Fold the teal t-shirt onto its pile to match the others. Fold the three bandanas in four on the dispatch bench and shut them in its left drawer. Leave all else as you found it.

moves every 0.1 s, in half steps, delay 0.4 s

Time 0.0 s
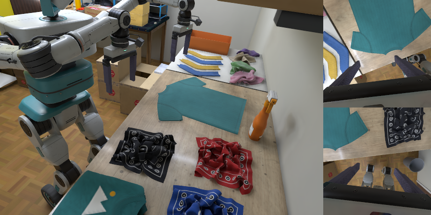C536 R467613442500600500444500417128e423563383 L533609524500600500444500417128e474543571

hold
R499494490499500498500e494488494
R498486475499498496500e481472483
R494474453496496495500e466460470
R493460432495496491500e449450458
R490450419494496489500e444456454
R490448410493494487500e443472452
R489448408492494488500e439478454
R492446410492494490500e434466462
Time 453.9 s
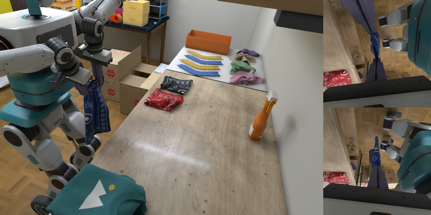C536 R430621434502586550406484531003e385559339 L439623460498598518406492532002e456533517

R549522489495500485500 L549522489493500492500e506508504
R551526488495502485500 L553524488493500492500e508512506
R555526487495502485500 L554524485492500490500e510514503
R556524485494502483500 L556524485492500490500e507512502
R557522482493502481500 L558522484491500486500e505508496
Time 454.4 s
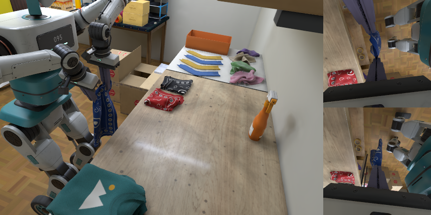C536 R440626432510587547406494532003e388560340 L449628458502599514406498533002e458535518

R557520482493500481500 L557520482491502482500e502504493
R557518480493500481500 L558518479493500479500e500504487
R555518481493500481500 L558518479493500481500e501506485
R557514480493500481500 L558516479493500481500e501506485
R558512479493502481500 L558514479493500479500e501504485
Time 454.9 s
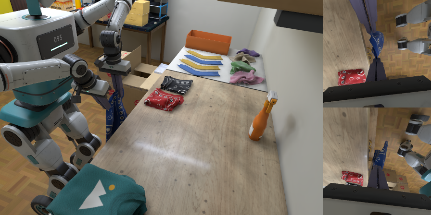C536 R455633428524587543406510533003e392561341 L464634454511599507406508533002e460539519

R558510478493502479500 L560510479493500479500e501504485
R560508477493500479500 L560506479493500481500e499504485
R560504479493500481500 L562502478493500481500
R560500479493500481500e513504506 L562502478493500479500
R560500479493500479500e513502506 L562500478493500479500
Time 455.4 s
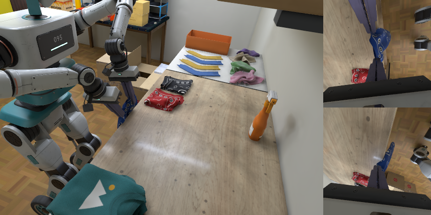C536 R472637422540584537410529532003e396564343 L481639448531595500410529532002e460541514

R560500479493500479500 L560498479493500479500
R560498479493502481500 L560498477493502479500
R560498479493502481500 L560498479491500482500e514530497
R558498479495500485500 L558498479493500486500e516534498
R557498480499500490500 L559498481496500489500
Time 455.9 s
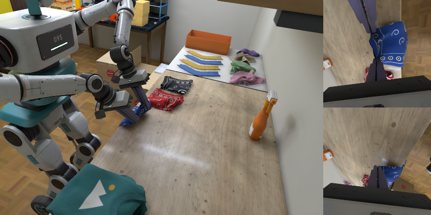C536 R487638417553578532416546529003e399565344 L497640442546589495416545529002e461542510

R556498478497500492500 L558498479497500492500
R558498478497500492500 L558498478497500492500
R558496479497500492500 L558496478497500492500e509536490
R557498480497502492500e523502517 L558496479497500491500e510538492
R557498480497502492500e524502519 L557498482497500491500
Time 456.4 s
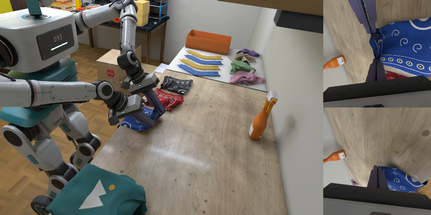C536 R503638411564571528423558527003e404568347 L513639437558581490423558527002e463549508

R554496479497500492500e524506519 L557496480497502491500
R550496480497500492500 L553496481497502492500
R547498483497500492500 L547498483498500494500
R543498485497500492500 L542498485498500494500
R537498485 L535498486498500494500
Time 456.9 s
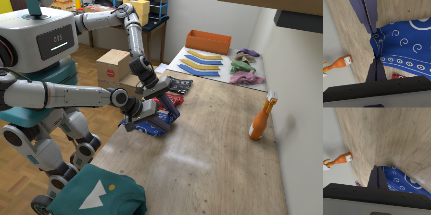C536 R519638406569568527427564526003e411569352 L529639431564576489427564525002e465558504

R532498489499500496500 L532496489498500494500
R526498491499502496500 L526498491498500494500
R521498493499502496500 L521498493
R515498495499500496500 L515500495
R509500495
